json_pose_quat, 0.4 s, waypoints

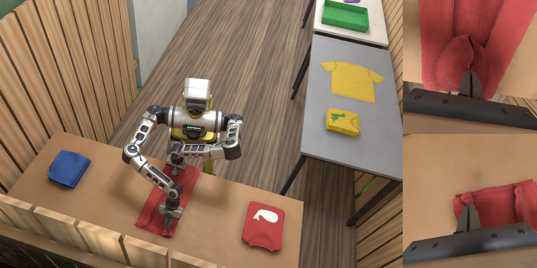R 592 -75 813, 48 -12 -87, -23 -97 1, 2. L 281 -68 827, -1 1 -100, -26 -96 -1, 2. Base. Camera 1198 32 2322, -63 1 -78, -8 99 7
{"right": {"position": [0.592, -0.075, 0.813], "rotation": [0.033, 0.960, -0.110, 0.255], "gripper": 0.002}, "left": {"position": [0.281, -0.068, 0.827], "rotation": [0.004, -0.991, 0.132, 0.004], "gripper": 0.002}, "base": [0.000, 0.000, 0.000]}

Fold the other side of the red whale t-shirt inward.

{"right": {"position": [0.592, -0.076, 0.812], "gripper": 0.001}, "left": {"position": [0.281, -0.069, 0.824], "gripper": 0.001}}
